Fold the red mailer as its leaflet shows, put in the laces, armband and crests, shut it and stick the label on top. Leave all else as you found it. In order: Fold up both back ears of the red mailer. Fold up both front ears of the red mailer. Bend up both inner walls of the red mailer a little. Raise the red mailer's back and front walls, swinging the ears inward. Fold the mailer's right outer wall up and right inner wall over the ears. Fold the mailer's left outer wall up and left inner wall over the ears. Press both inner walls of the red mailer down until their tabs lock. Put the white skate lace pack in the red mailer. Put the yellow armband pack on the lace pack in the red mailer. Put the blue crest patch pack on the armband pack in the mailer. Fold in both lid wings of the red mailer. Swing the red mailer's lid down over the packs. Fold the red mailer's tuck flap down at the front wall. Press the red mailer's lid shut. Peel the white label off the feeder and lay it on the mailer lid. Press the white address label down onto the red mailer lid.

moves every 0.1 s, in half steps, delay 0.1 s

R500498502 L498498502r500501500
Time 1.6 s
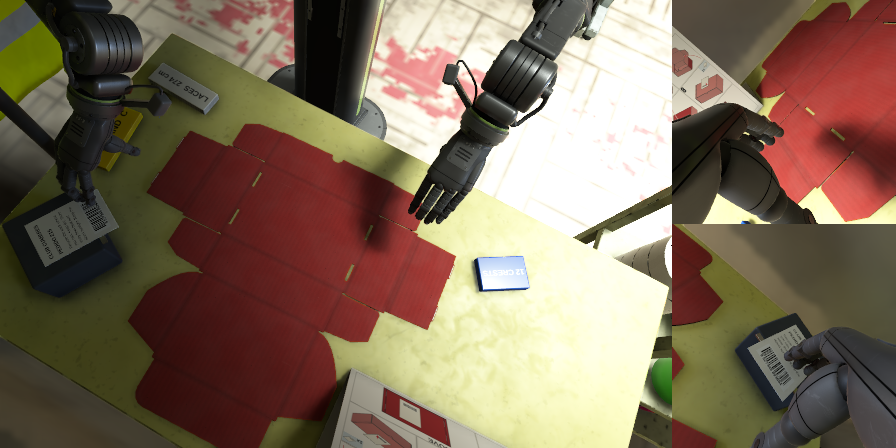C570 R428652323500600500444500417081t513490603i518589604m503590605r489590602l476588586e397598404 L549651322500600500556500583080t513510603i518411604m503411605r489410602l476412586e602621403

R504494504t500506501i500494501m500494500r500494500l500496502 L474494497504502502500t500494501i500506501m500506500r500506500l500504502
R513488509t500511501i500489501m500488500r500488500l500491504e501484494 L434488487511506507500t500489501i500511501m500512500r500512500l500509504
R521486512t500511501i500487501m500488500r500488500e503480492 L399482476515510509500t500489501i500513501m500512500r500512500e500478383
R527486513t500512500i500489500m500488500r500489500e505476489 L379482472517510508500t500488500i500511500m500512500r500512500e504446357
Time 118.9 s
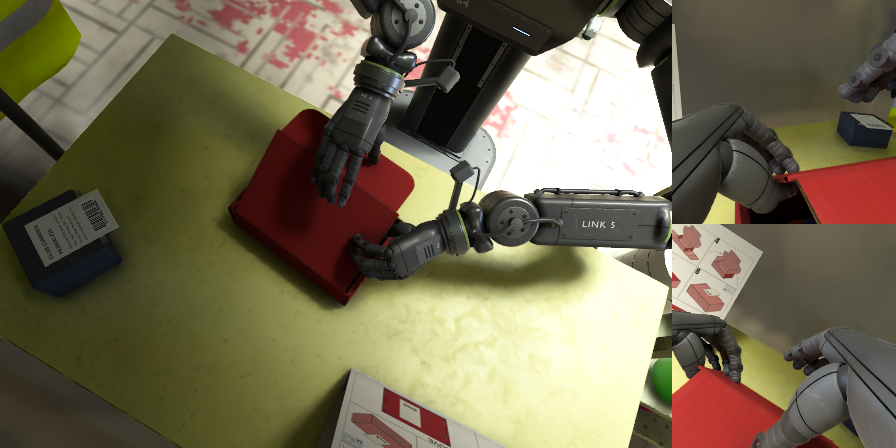C570 R518634316500592460446467423081t514487602i518589604m503589605r490590602l476588586e484570402 L520648299425559531555528579003t507470603i517459602m502448605r490445601l477445592e640620306

R483550476479500514500t498503501 L501518508496500500500
R484548478481500512500 L503524512485500508500
R488548485485500510500t498506502 L506528516473502515500
R493548493489500507500t499507503 L506532518468502519500
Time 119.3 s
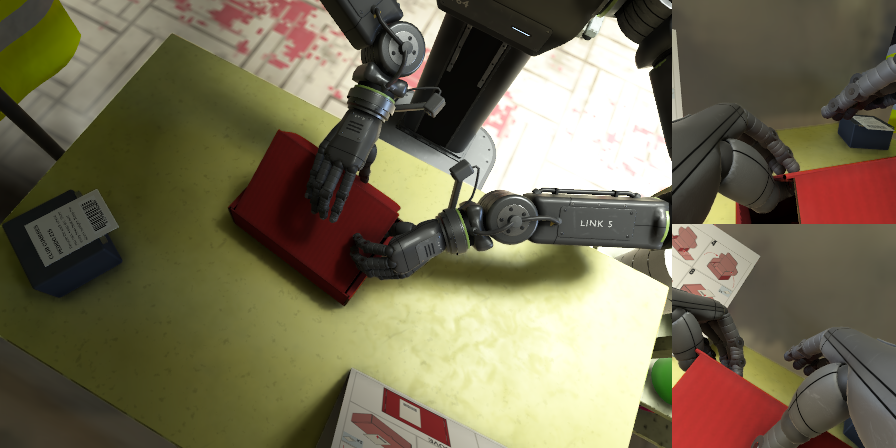C570 R515642312494587451449455427081t513484601i518589604m503589605r490590602l476588586e483577397 L521648299424558528554533577003t507470603i517459602m502448605r490445601l477445592e641624306

R498548500t499509503e500534476 L506534518464500522500t513462475r500505499l501504499e516604537
R503546510498500502500t499509503e502528478 L506534516466500522500e512602541
R519544532506502499500t501510503e504516481 L505526512475500515500e507574533
R536538555514502495500t501510503e507506487
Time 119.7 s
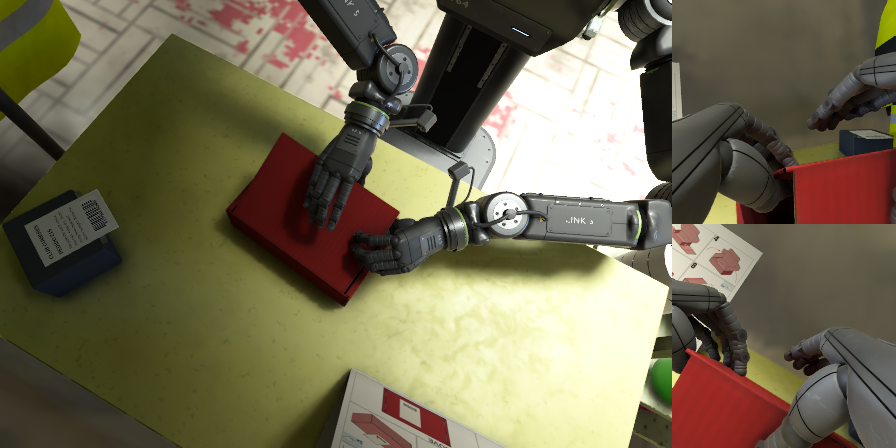C570 R515649312492585448451451428081t511486602i518589604m503589605r490590602l476588586e482583393 L522652301417553517549555568003t508469603i517458602m502449605r490445601l476447592e644641312

R544520576517502492500t501509503e502492502
R542502582519500490500t501504501e498480516
R529492563513500493500t501497499 L498508502
Rt500494499
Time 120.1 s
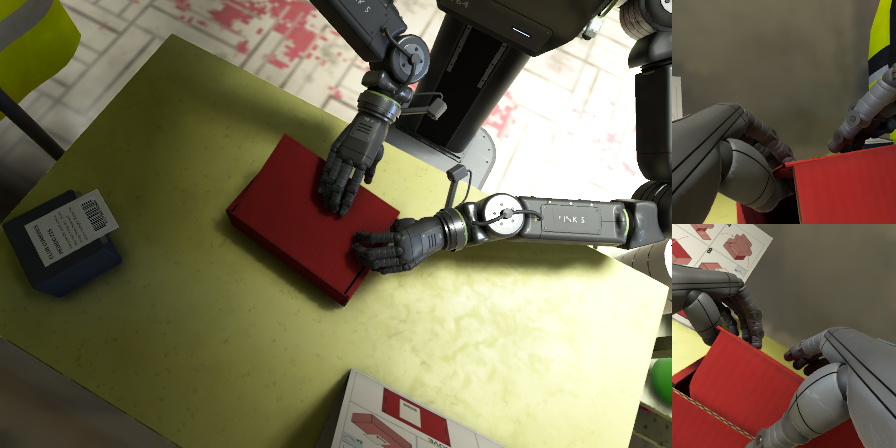C570 R521653322494589454448458425081t512495605i518589604m503589605r490590602l476588586e482582393 L522653302415550514547562564003t508469603i517458602m502448605r490445601l476447591e645647315

hold
Lt512463476i499514492m502516493r501505498
Rm500497501
Rm500496501r500497501
Lt506479491i499507497m502508497r500502500l501501500
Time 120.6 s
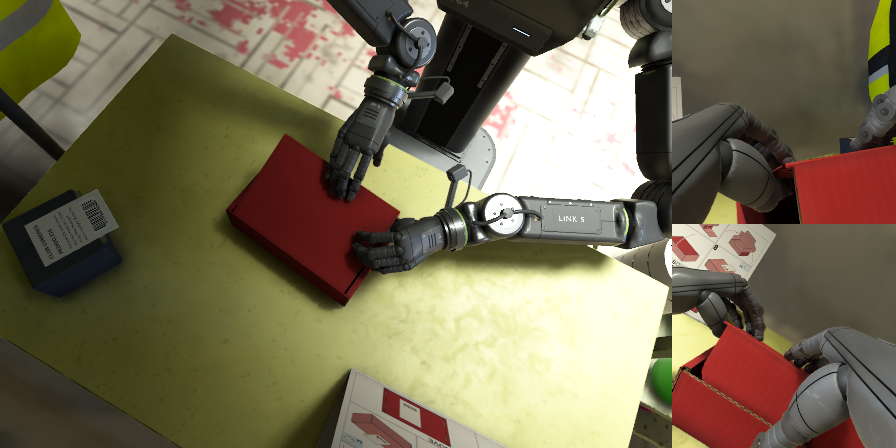C570 R523652326496590457448462424081t512490603i518590604m503592605r490592602l476588586e482581394 L522653302415550514546562564003t508469603i517458602m502449605r490446601l476447591e645647315

Rm500495501 Lt500499500i500500501m501500500r499500500l500499500
Rr500497501 Lt500501500i500499500m500499500r500499500
Rm500495501r500497501 Lt500501500i501498500m499498500r500498500l500498500
Rr500499500 Lt500501499i500497500m499497500r500497500l500497500
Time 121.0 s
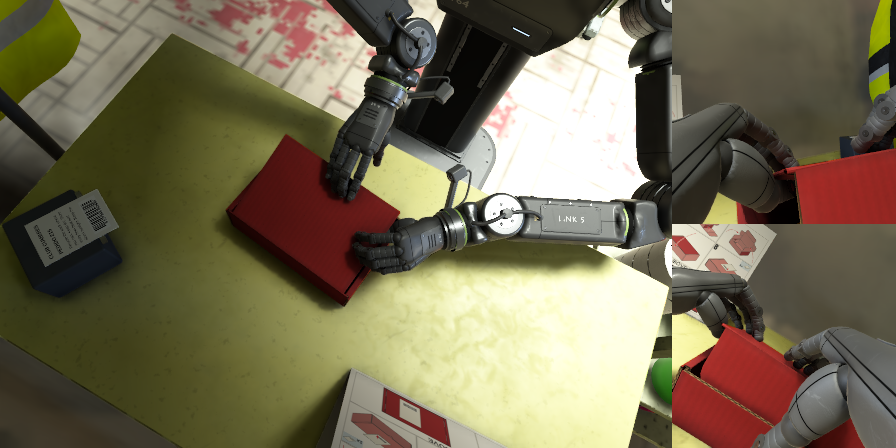C570 R523652326496590457448462424081t512490603i518589604m503590605r490590602l476588586e482581394 L522654302415551514547561564007t508472604i517457603m502448605r490445601l476446591e645647315

R500500502 Lt501501499i500497500m499497500r500497500l500497500
Lt503508500i500488502m500491500r500491501l499493500
Rm500497500 Lt505515501i500478502m500485500r500488501l500487500
Rr500501500 Lt506516501i500480502m500489500r500488501l501488500
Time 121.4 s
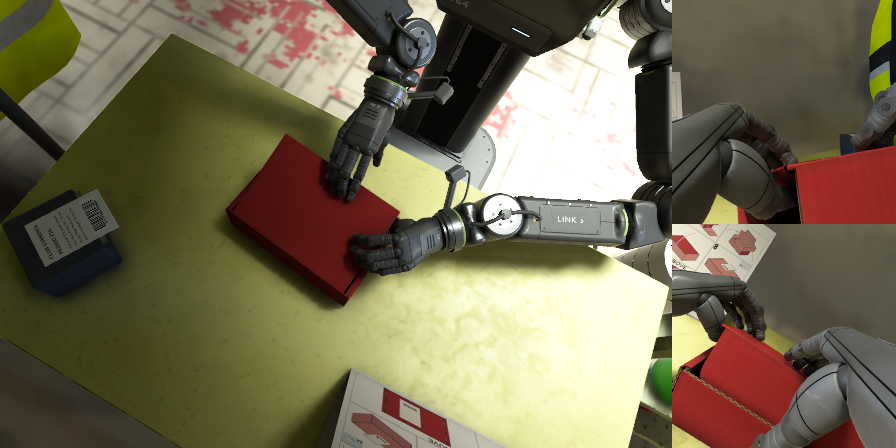C570 R523653326496590457448462424081t512490603i518589604m503589606r490589602l476588586e482581394 L522655302415551514547560565020t508478603i518449604m502441605r490438602l476441592e645646314

Lt506513501i500490501m501495500r500493500l501493500
Rm501498500 Lt505507500m501501500r500499500l500499500
Lt504503500r500503500l500501500
Rm501499500 L504498500t503499500m501501500r500505500
